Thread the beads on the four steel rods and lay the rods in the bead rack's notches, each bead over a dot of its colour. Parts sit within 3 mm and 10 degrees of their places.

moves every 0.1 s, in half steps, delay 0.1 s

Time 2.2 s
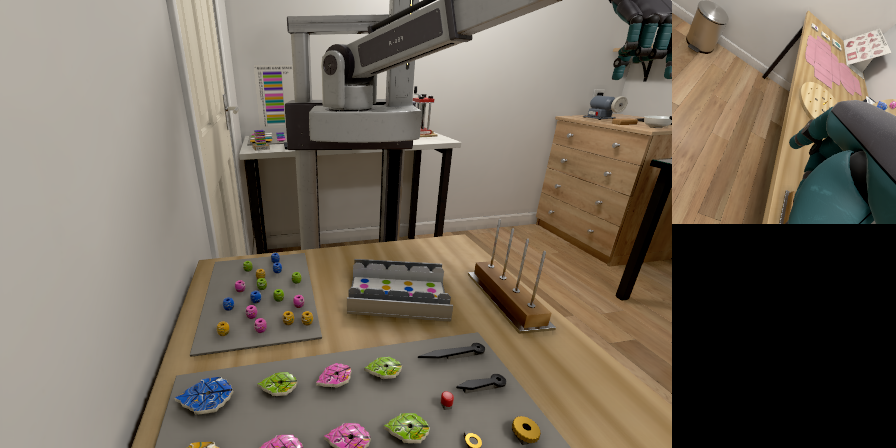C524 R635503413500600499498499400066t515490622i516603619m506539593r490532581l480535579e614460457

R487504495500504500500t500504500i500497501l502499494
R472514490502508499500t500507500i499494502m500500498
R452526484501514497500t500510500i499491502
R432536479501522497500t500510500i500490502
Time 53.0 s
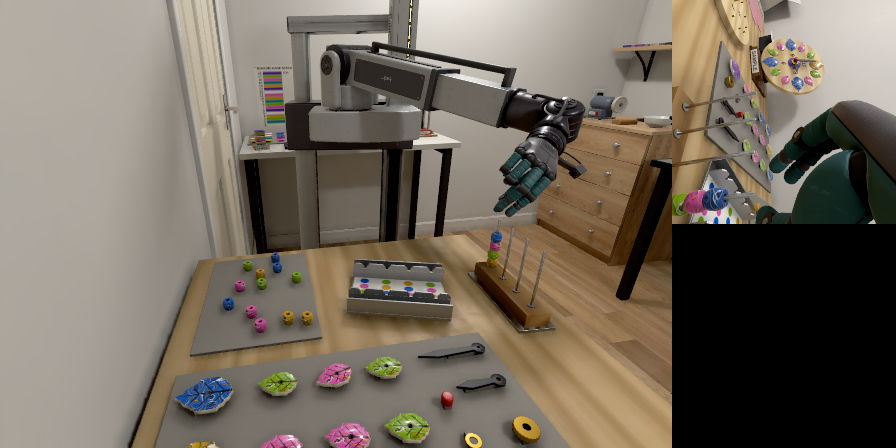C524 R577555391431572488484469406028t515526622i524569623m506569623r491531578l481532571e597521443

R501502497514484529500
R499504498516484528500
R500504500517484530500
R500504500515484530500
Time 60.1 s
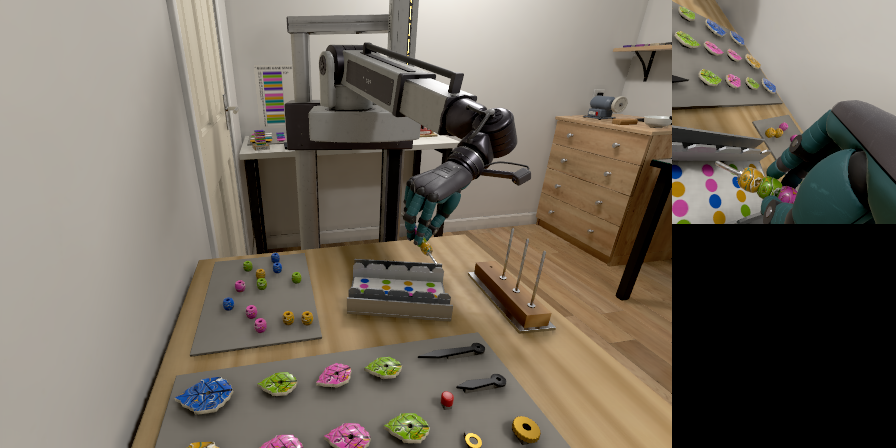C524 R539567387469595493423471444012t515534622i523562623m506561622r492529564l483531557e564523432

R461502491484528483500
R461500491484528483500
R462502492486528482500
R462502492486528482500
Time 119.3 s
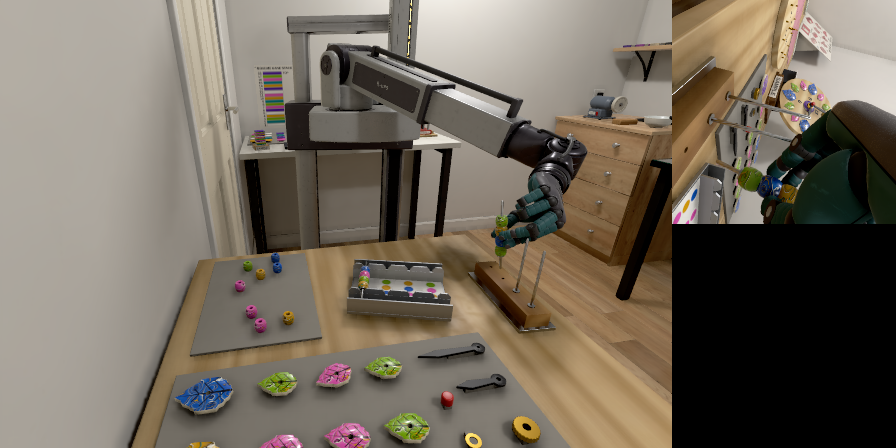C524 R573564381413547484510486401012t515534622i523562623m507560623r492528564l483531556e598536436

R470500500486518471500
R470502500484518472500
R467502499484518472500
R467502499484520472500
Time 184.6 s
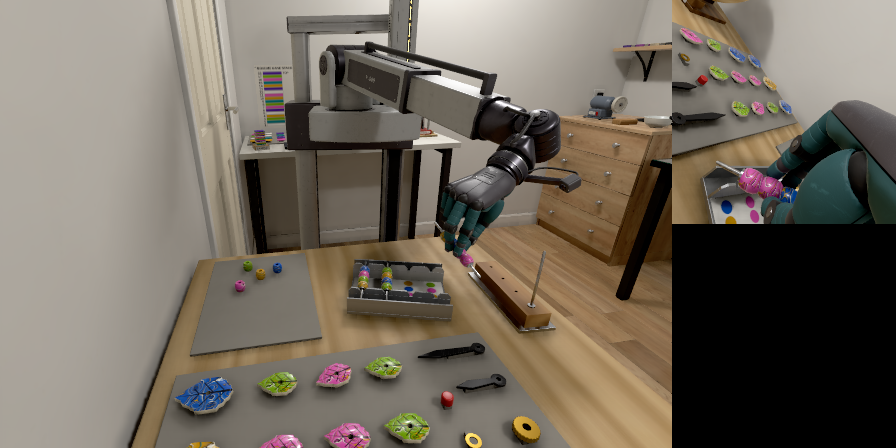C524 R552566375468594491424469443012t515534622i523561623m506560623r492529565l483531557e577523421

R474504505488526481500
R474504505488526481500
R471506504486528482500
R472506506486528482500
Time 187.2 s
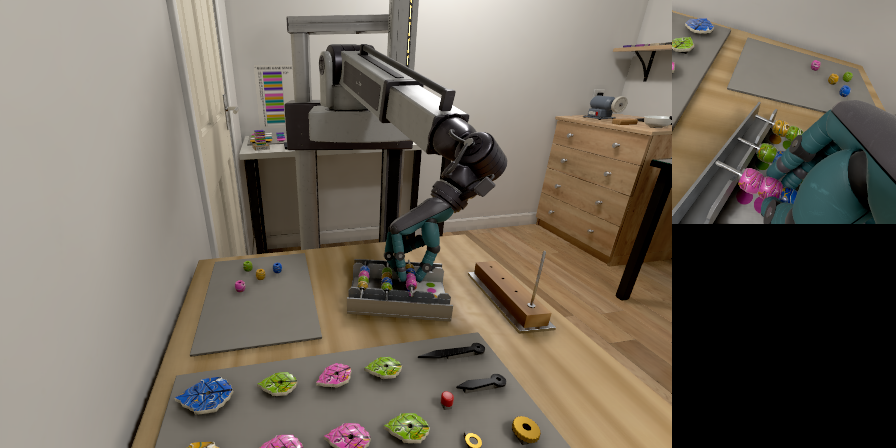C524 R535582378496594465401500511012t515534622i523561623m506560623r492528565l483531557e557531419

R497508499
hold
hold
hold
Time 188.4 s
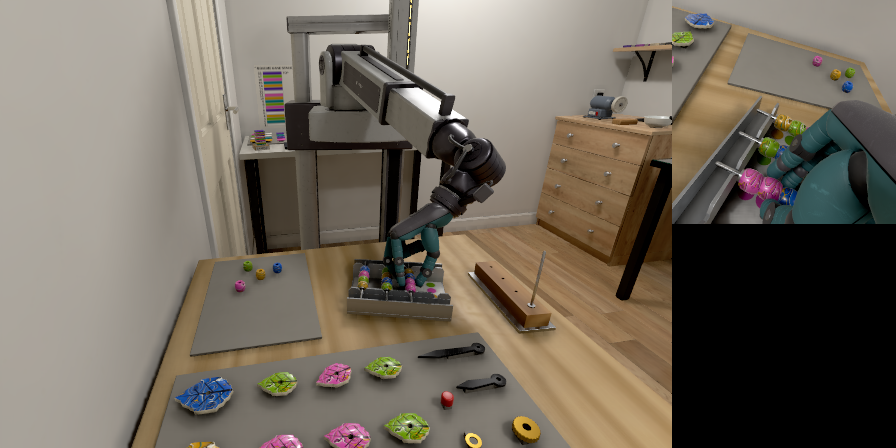C524 R535583378496594465401500511015t515532622i523563623m507562623r492528565l483531557e557532419

Rt500497500r500501506
Rl500501509
R499496498l500501505
R499484498m500501500r499501503
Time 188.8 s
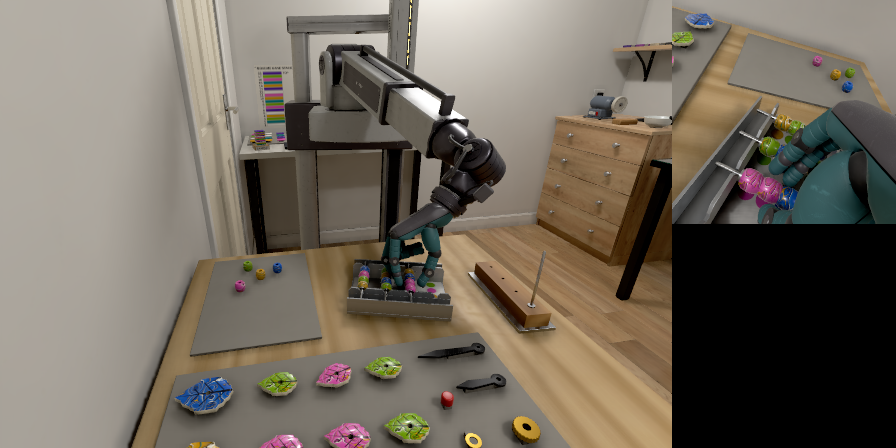C524 R535583378496594465401500511024t514528622i523567623m507566623r492529570l483531562e557532419

R500470500r499501503l500501502
R506462499r499501503l500501502
R514460496r500501503l500501502
R522462495r500501503l500501502
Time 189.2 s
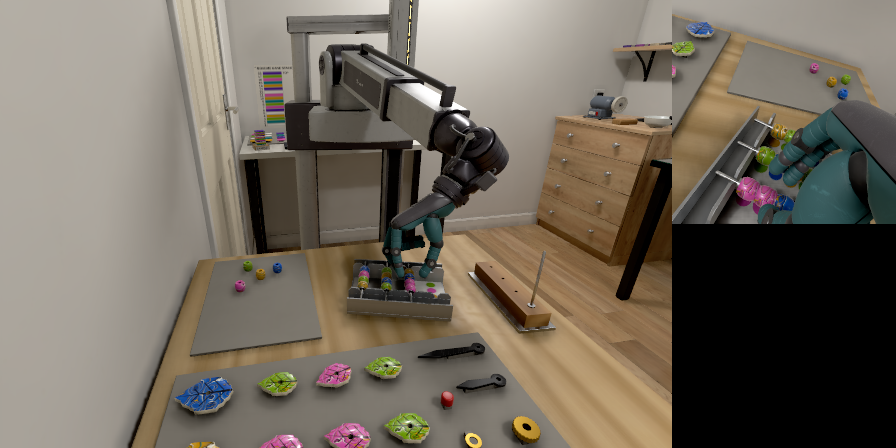C524 R536578378496594465401500511024t514528622i523567623m507567623r491530574l482532566e558527420

R526466495l500501502
R522476495l500500504
R515484496r500500501
Rl500500501
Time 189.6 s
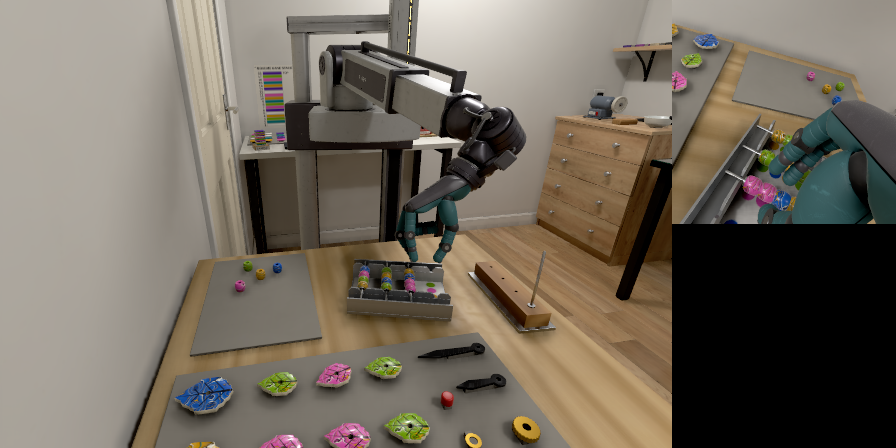C524 R541571378496594465401500511024t514528622i523567623m507567623r491531577l482533569e563521419

R500498500l500500501
hold
hold
hold
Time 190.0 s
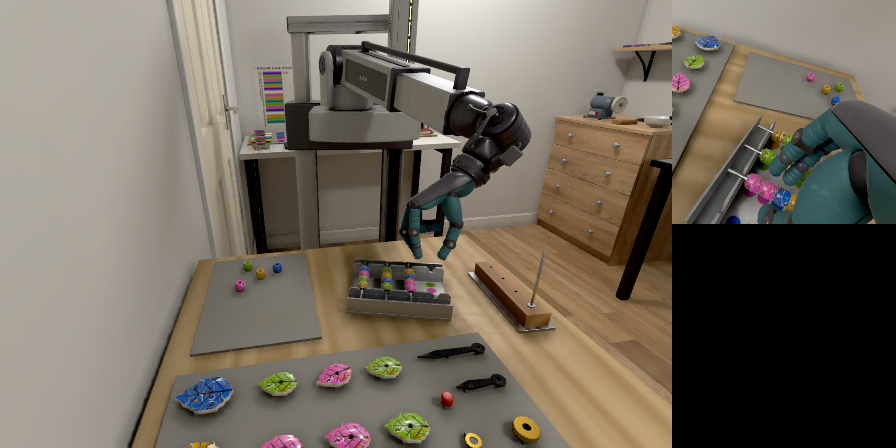C524 R542570378496594465401500511024t514528622i523567623m507567623r491531578l482532570e564521419

hold
Rt500497501i500504501m499498499
Rt500487502i498515501m499490494
Rt500474502i495526498m499482487
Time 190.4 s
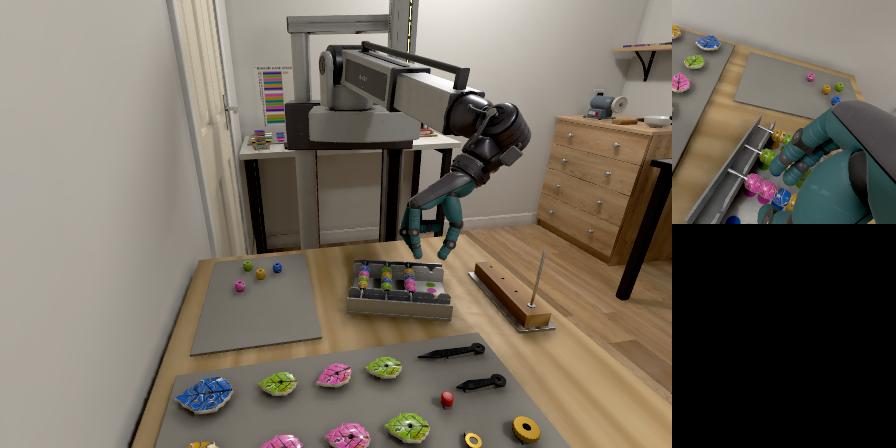C524 R542570378496593465401500511025t514527622i523569623m506567622r491531579l482532571e563521419

Rt501471500i496529496m500475475
Rt501476498i495521495m500482476
Rt500486498i498511497
Rt500493498i497504498m501495492
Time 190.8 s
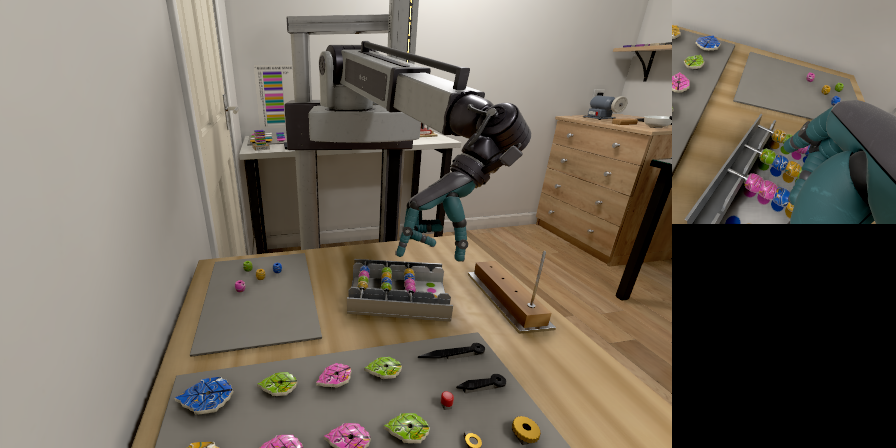C524 R542570378496593465401500511058t515497624i519600620m505541599r491531579l482532571e563521419

Rm501497493
Rt500500499i498499500
R491500499503496497500t500504500i499496501
R481500502506490493500t500507500i500493502
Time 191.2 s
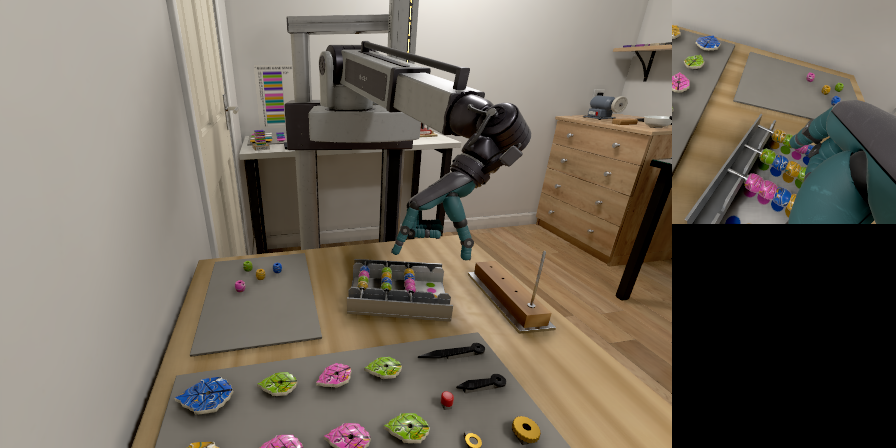C524 R542570378496593465401500511064t515491622i516603619m506536588r491531579l482532571e563521419

R468500507510484489500t500510500i500491502
R459500511515480485500t500511500i500493502
R453502512516476482500t500511500i500495501
R451502512514474481500t500511500i500495501
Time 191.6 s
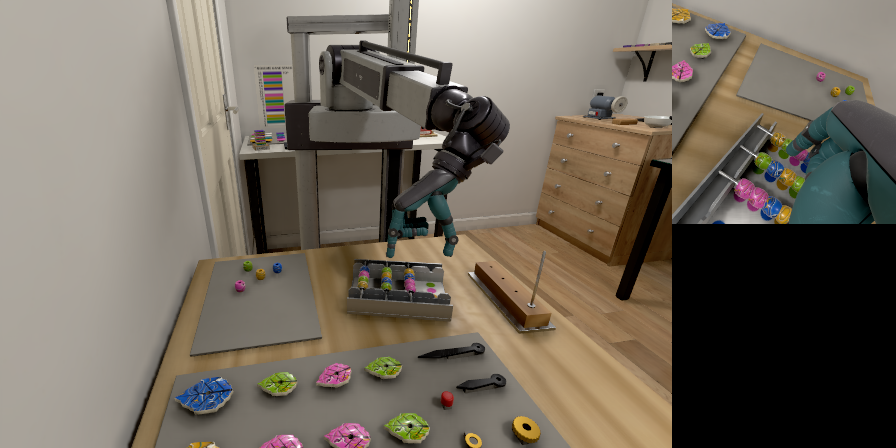C524 R537570379507596472400507501049t515501622i515594621m507536587r491531579l482532571e554518420

R449502513513472479500t500509500i500493501
R446504512509472481500t500507500i500493501
R445506513507470482500t500505500i500491501
R445506515505470482500t500504500i500491501
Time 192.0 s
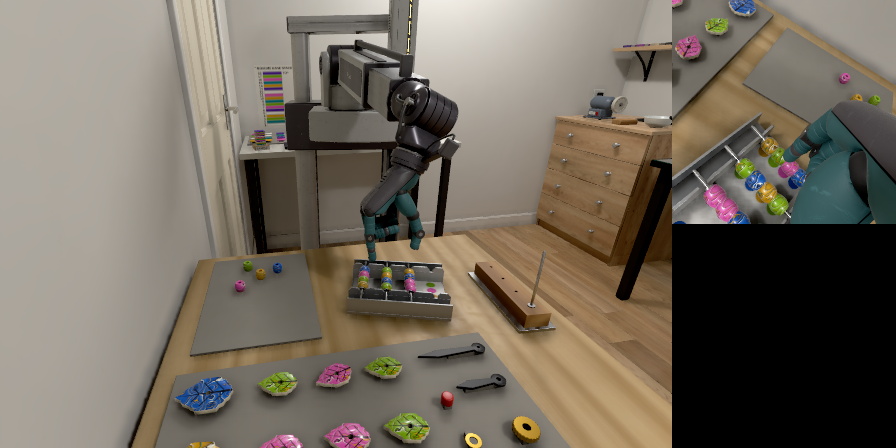C524 R527571383525596485404522481033t515513622i515587622m507536587r491531579l482532571e536515424

R444504517501468482500t500504500i500490500
R444506517497468484500t500504500i500489500
R443508518494468487500t500505500
R443508518493468488500t500506500
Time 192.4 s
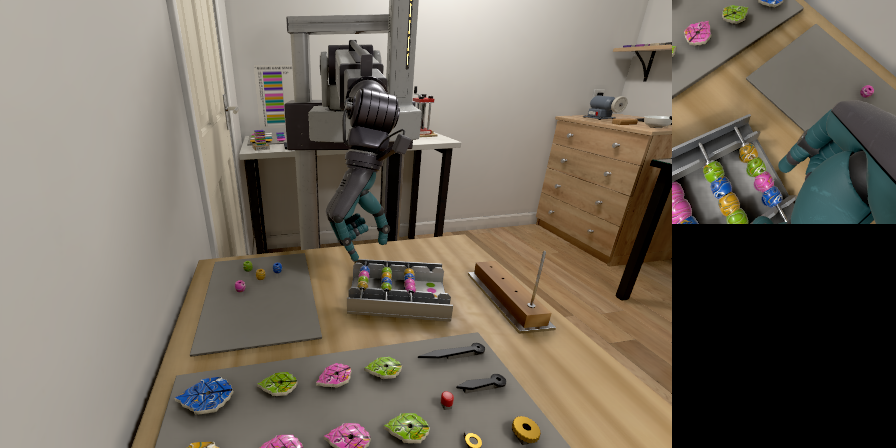C524 R515572387540591494415535460022t515518622i515574623m507536587r491531579l482532571e517514429

R444508517491470489500t500496500i500498500
R444510517488470492500t500502499i500493499m500499498r500499498l501500499
R445512519485472496500t500502500i499500500m499500500r500500499l501500500
R445510519483474496500t500505500i500502500
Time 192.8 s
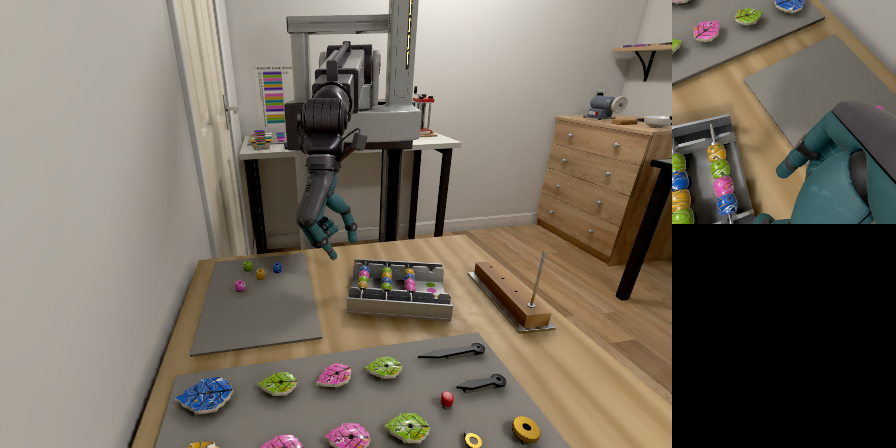C524 R503574391548588499430537439017t515520622i515568623m507536587r491531578l482532570e500517436

R447510518480476500500t500502500i500501500
R448512520479476502500t500502500i500501500
R448512520478478505500
R448512520479482507500
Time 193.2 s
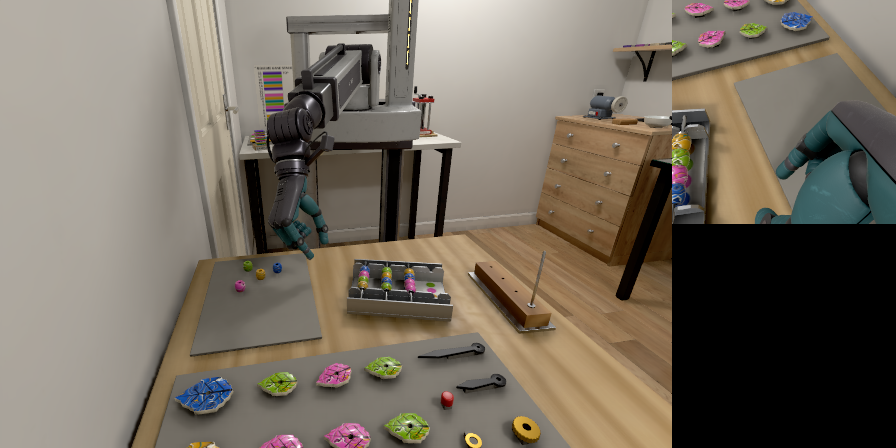C524 R492576396549587496444527422013t515524622i515568623m506536587r491531578l482532570e487521445

R450510520481484511500
R451510519480486513500
R459510516481488512500
R469510513487492510500
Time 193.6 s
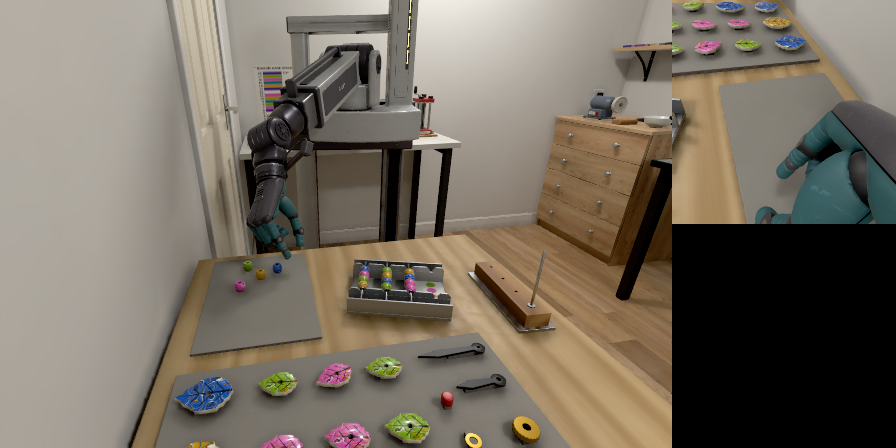C524 R480578400544589487454510412013t515525622i515569623m506536587r491531578l482532570e477526454

R478508509491494508500
R483504505494496507500
R490502502497498503500
hold
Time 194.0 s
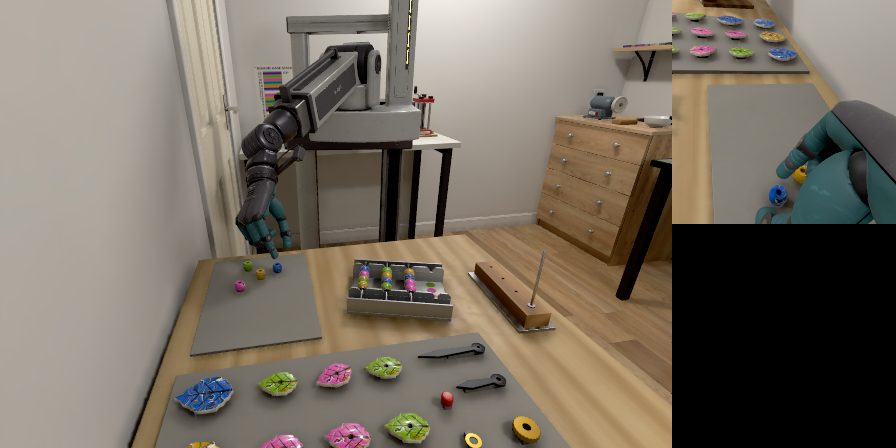C524 R474580402539591482458500409013t515525622i515569623m506536587r491531578l482532570e474529459

hold
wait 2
R502500499
R504502498
hold
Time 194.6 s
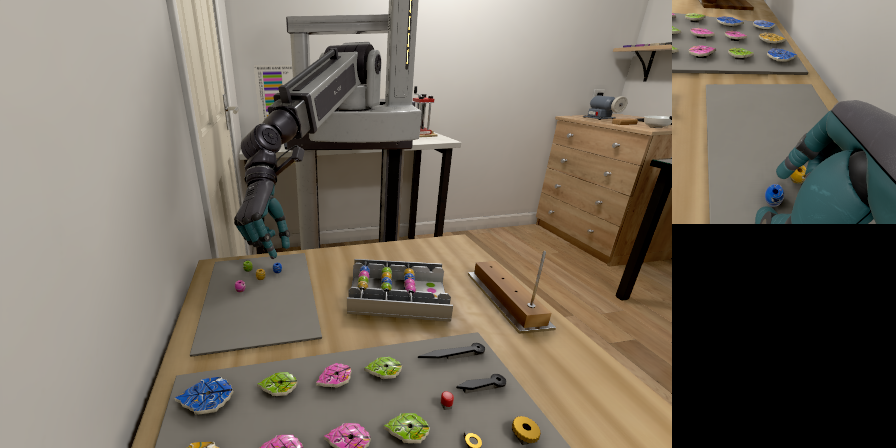C524 R474580402539591482458500409013t515525622i515569623m506536587r491531578l482532570e474529459

hold
R496510491
R494522485
R494528485
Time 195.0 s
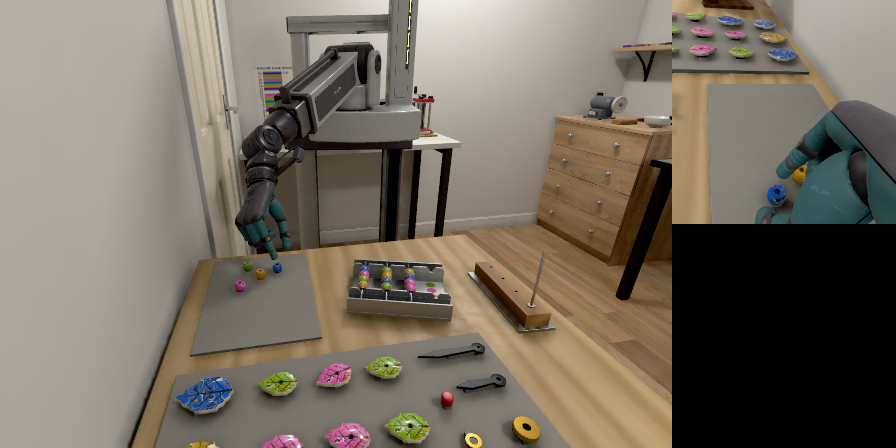C524 R474581402538591482458500409013t515525622i515569623m506536587r491531578l482532570e474530459

R493526490
R496520495
R499516498
R499510498
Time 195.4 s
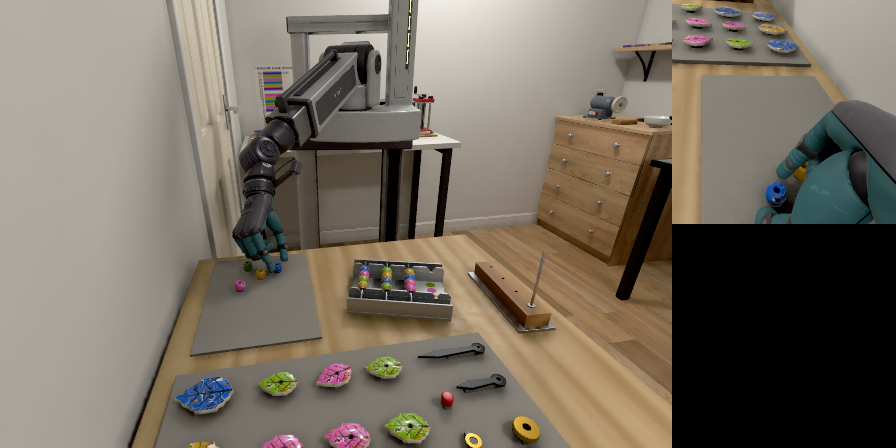C524 R473586400539590482458500409013t515525622i515569623m506536587r491531578l482532570e473534456

hold
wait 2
Rt500503500i500498500
Rt500507500i501494499
Rt499510500
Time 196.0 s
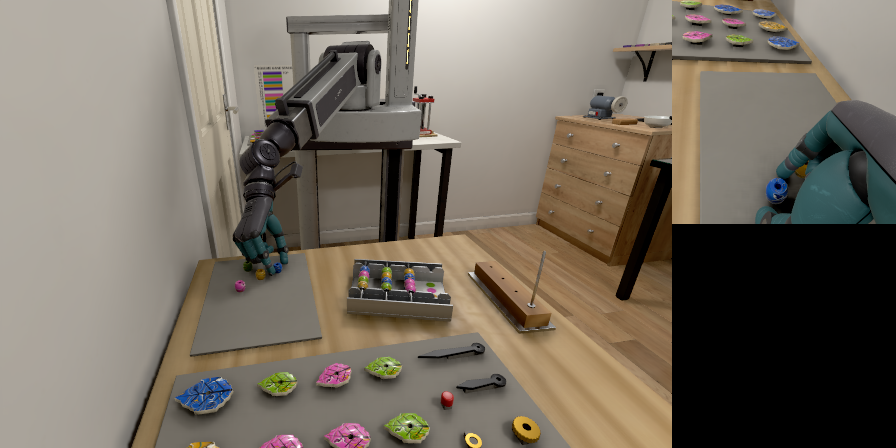C524 R473587400539591482458500409012t515526622i515569623m506536587r491531578l482532570e473535456

Rt499504500i500497500
Rt500504500i500498500
Rt500501499i499501500
Rt501507498i500499500m501499498r500499498l500500499
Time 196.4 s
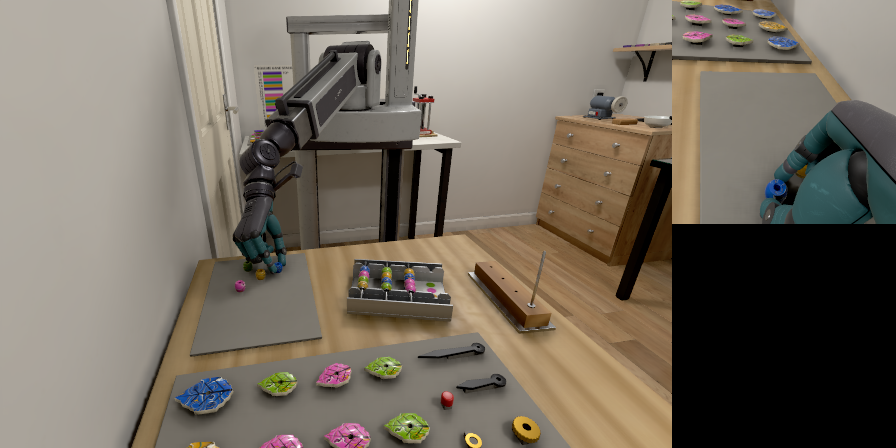C524 R473587400539591482458500409002t515533622i516564622m506536587r491531578l482532570e473535456

Rt501510497i501494499m501498496r500499496l501499497
Rt501511497i502491498m501498496l502499496
Rt501508497i502490498m500498496r500499496l502500496
R501490497t501510497i502488497m500498496r500499496l502500496
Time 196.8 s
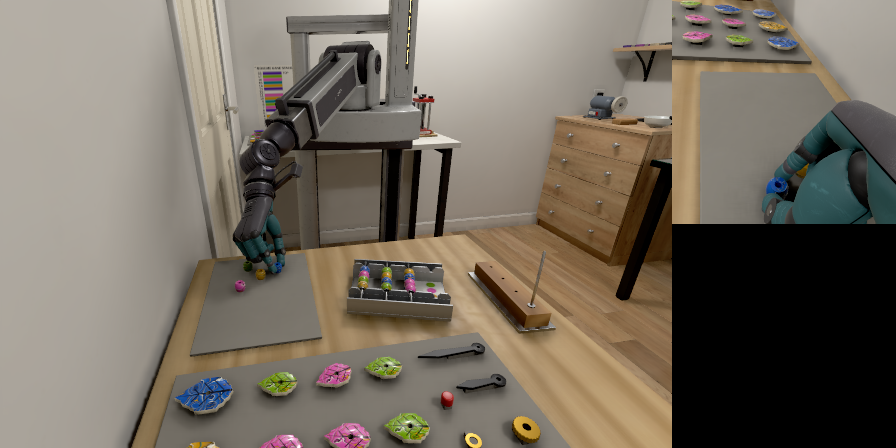C524 R473587400539591482458500409000t515536621i516564623m507535584r492531575l482531567e473535456

R503470497m500498496r500499496l501499496
R515454494504502498500m500499496r500499496l501499496
R532450488508504494500t501512496m500499496r500499496l500499496
R549454481512506493500t502512496i501490498m500499496r500499496
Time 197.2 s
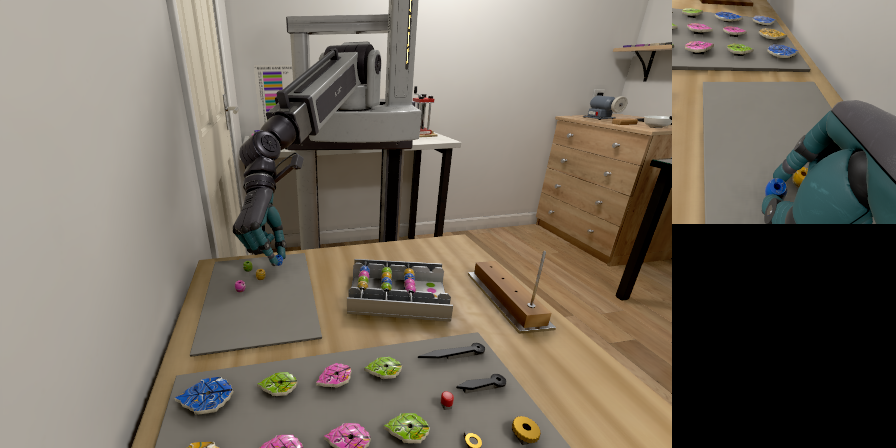C524 R475581399539591483458501409000t515536622i517563622m507533579r492529571l484530562e474530456

R561462476517508493500m500499496r500499496l500500498
R567470473517512495500m500499496r500500496
R571476472515514496500
R573478473515516496500m500500497r500500497l500501499
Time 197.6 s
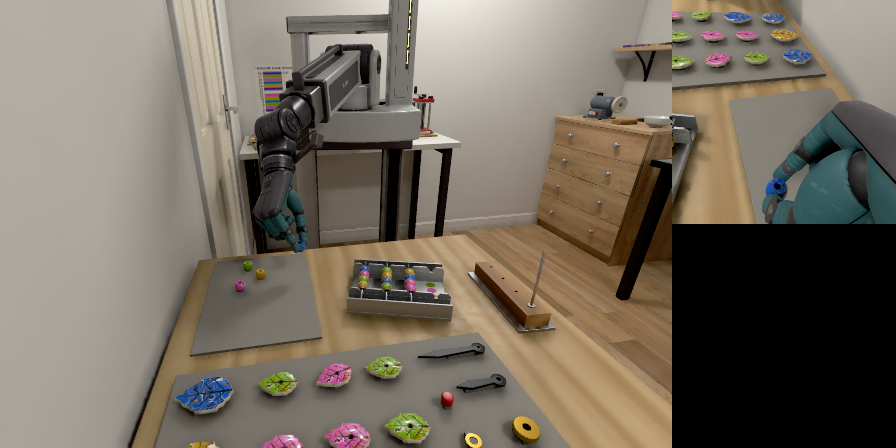C524 R487573395542590490452513413000t514536622i517563622m507531574r492528567l483530558e484521449

R573478473514516498500
R573480473512518502500
R576480474510520502500m500501498r500501497
R576480474508522503500
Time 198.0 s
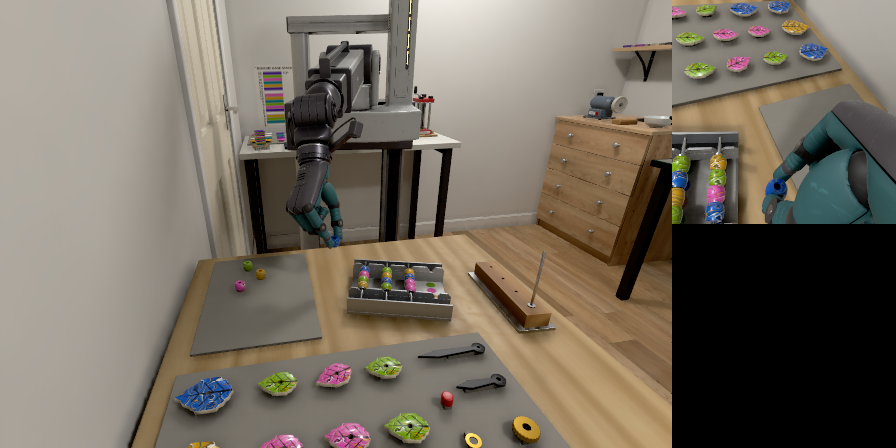C524 R504568389542591494441522422000t515536622i517563622m507531571r492528565l483531557e500514441

R578478473506524504500
R580480474504524505500
R580480474503526507500
R582480473499528507500
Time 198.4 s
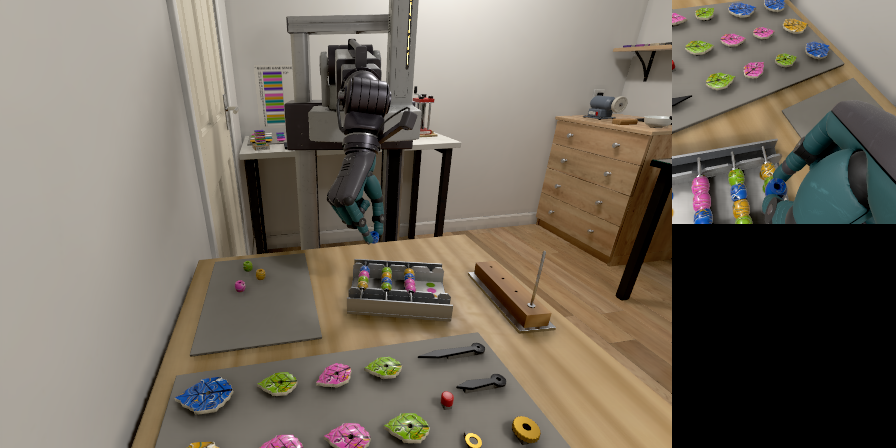C524 R521563384537592491428523435000t515536622i517563622m507532570r492529564l483531556e519510434

R585480474495528509500
R587482475493528509500
R591482474491530508500t503511496i500490498
R594482470486530508500
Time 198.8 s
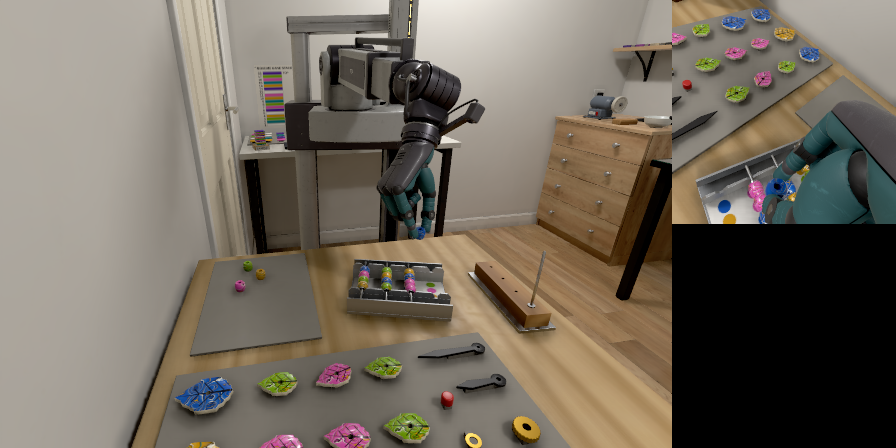C524 R540559378528594482414516451000t515536622i517563622m507532570r492529564l483531556e542507428

R597484471484530509500
R595486472483530507500
R593488473485528506500
R585492474487524506500
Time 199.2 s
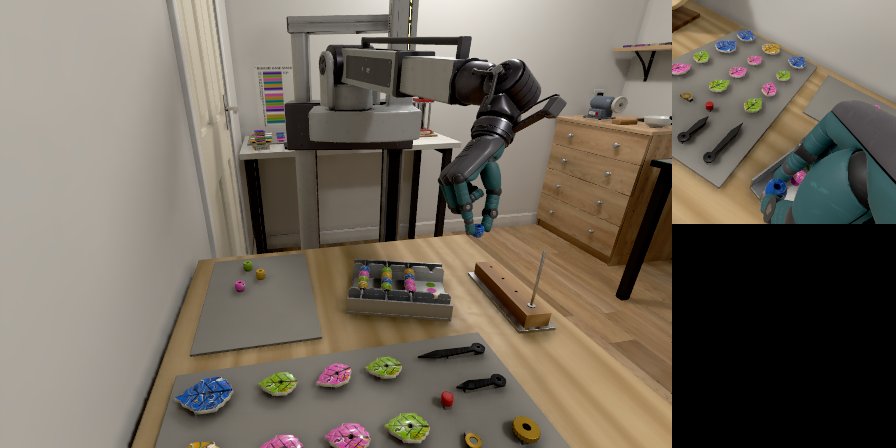C524 R561555371515593466404505471000t516536622i516563622m507532569r492529564l483531556e569507423

R570496476491520504500
R551498482494514501500
R534498488497508499500
R519498494500504500500
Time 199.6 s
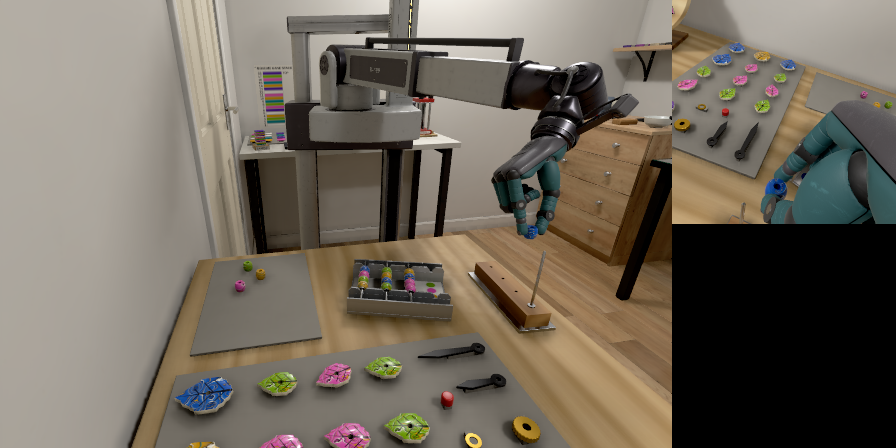C524 R576554366506590457401500486000t516536622i516563622m507532569r492529564l483531556e588509417

R507500497
R499500498
hold
hold
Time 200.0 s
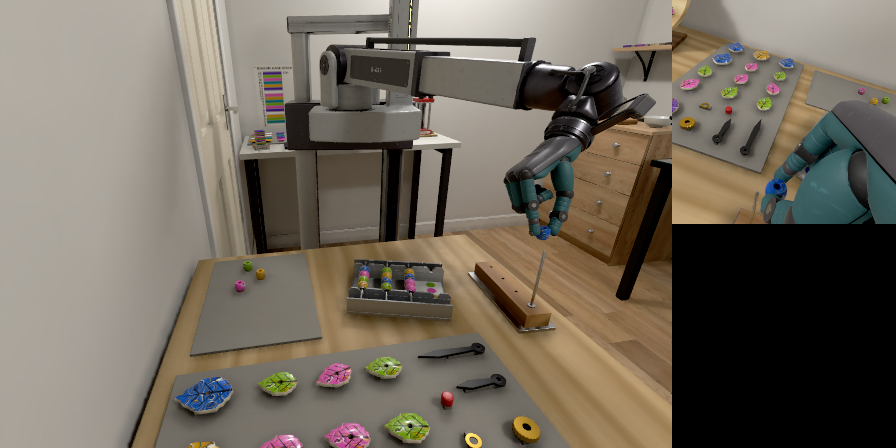C524 R579553366505590457401500488000t516536622i516563622m507532569r492529564l483531556e591509415

hold
hold
R495500498
hold
hold
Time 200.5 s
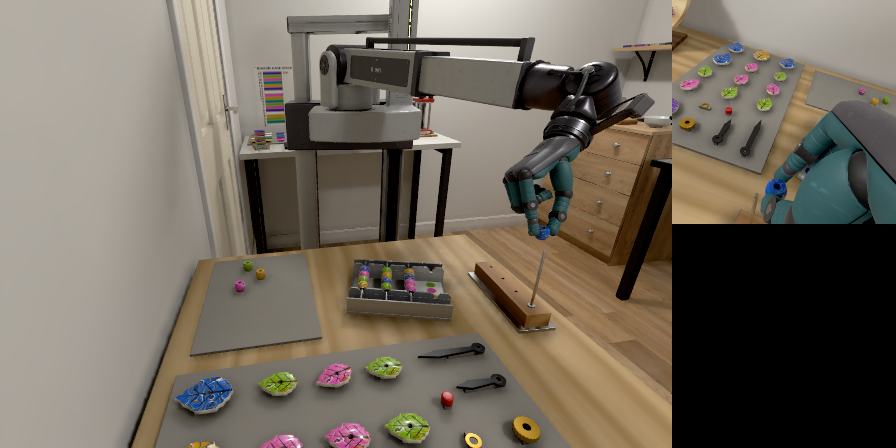C524 R579553365506590457401500488000t516536622i516563622m507532570r492529564l483531556e591509415

hold
R498504486
R500510474
R499516478500502500500
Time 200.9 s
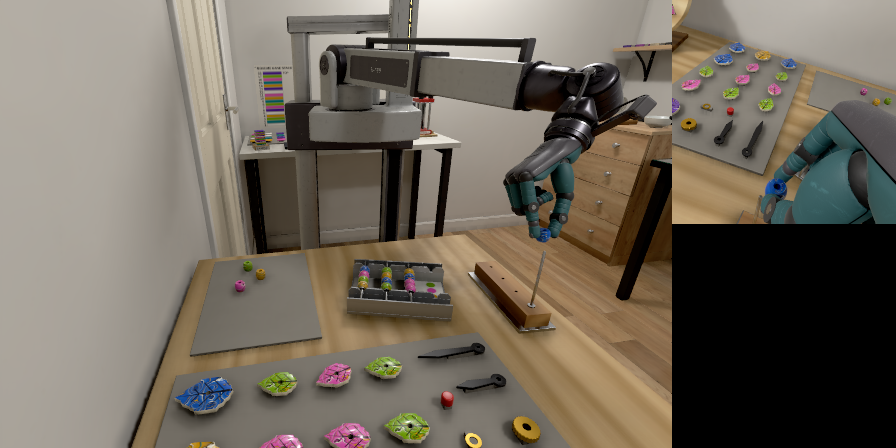C524 R579554363505590457401500488000t516536622i516563622m507532569r492529564l483531556e591509414

R500520489
R498528496t501512496
R497538499
R498552501
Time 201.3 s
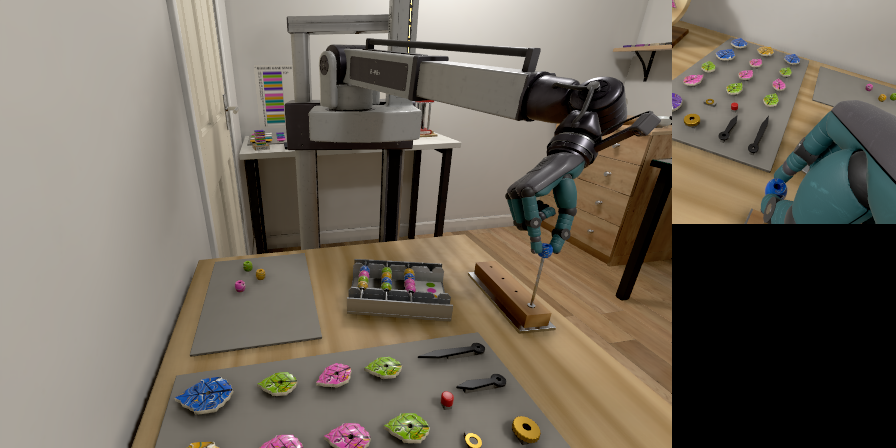C524 R579560361505590457401500489000t515536622i516563622m507532569r492529564l483531556e591513411

R500564500
R500570500
R497564499
R497548499
